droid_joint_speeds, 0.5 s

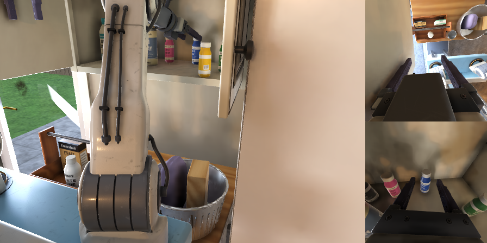R joints -23 26 75 112 -35 79, 933 -51 1507, 91 -20 -36, -21 -98 0, 58. L joints 15 -4 69 0 115 -15, 533 255 1575, 0 0 -100, 0 -100 0, 80. Torso joints 932. Camera 14 -384 1574, 86 34 -37, 37 -93 1

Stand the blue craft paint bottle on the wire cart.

[0.09, 0.27, -0.41, 0.22, 0.03, -0.29, 0.28, 0.00, 0.00, 0.00, 0.00, 0.00, 0.00, 0.00, 0.000]
